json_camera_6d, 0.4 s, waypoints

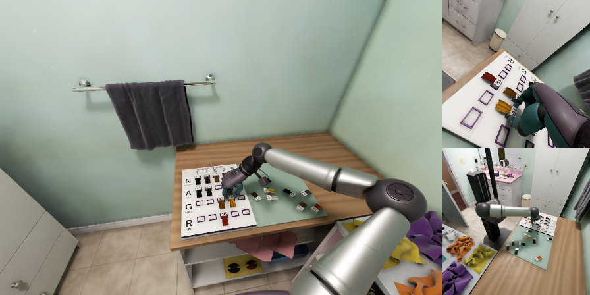R 41 205 721, 0 80 60, -99 10 -13, 8, tips 15 30 124, 16 61 125, 6 45 64, -10 43 57, -22 41 51. Base. Camera 640, 0 -80 -61
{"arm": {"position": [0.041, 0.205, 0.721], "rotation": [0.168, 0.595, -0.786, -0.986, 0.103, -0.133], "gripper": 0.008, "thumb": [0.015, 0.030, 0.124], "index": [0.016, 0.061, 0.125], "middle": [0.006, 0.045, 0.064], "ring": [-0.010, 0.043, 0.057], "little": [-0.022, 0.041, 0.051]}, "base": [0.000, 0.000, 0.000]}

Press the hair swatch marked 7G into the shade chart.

{"arm": {"position": [0.042, 0.219, 0.730], "rotation": [0.155, 0.596, -0.788, -0.988, 0.098, -0.120], "gripper": 0.000, "thumb": [0.020, 0.071, 0.102], "index": [0.024, 0.022, 0.101], "middle": [0.006, 0.044, 0.063], "ring": [-0.010, 0.043, 0.057], "little": [-0.022, 0.042, 0.051]}, "base": [0.000, 0.000, 0.000]}
